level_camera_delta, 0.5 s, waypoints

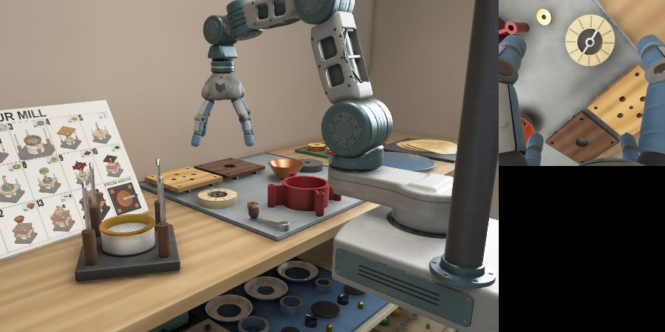R -65 224 1156, 1 100 -1, -70 1 71, 160, tips 0 -93 157, 93 0 158, 0 93 158, -93 0 157. Base. Camera 397, 0 26 97, 100 0 0

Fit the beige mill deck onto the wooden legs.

R376602607501499501500i500500500m500500500r500500500 B500500500
